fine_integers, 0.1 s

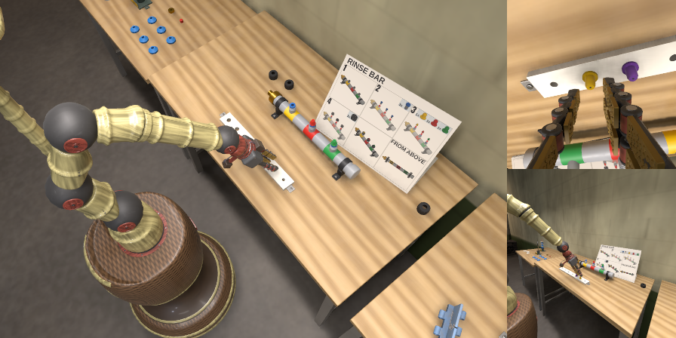R 530 -109 61, 48 -11 -87, 22 98 1, 29. Base. Camera 163 -658 1208, 23 43 -87, 81 -58 -7
52987,-10917,6085,2947,26074,-712,2918,0,0,0

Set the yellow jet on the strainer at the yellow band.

53070,-11006,4839,2943,26076,-716,2918,26,-16,-2
